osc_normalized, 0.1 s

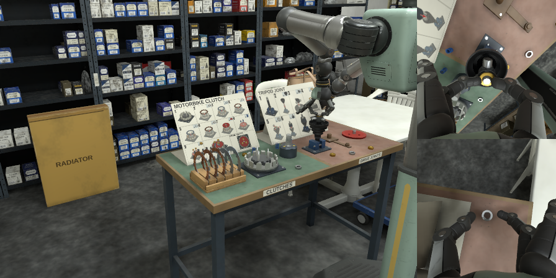R 763 -324 64, 56 15 -82, 26 -97 0, 40, tips 0 -30 145, 23 103 129, 0 28 146, -23 101 131. L 436 -14 177, 0 -1 -100, -86 -50 0, 15, tips 0 17 128, 23 -97 134, 0 -16 129, -23 -102 130. Base. Camera -724 1240 678, 82 -45 -35, -49 -87 -3

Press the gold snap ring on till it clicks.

[-0.002, 0.000, 0.002, 0.000, 0.000, 0.000, 0.37, 0.000, 0.000, 0.000, 0.000, 0.000, 0.000, 0.000, 0.000, 0.000, 0.000, 0.000, 0.000, 0.000, 0.004, -0.031, 0.000, 0.000, 0.000, 0.75, 0.000, 0.000, 0.000, 0.000, 0.000, 0.000, 0.000, 0.000, 0.000, 0.000, 0.007, 0.002, 0.000, 0.000, 0.000]
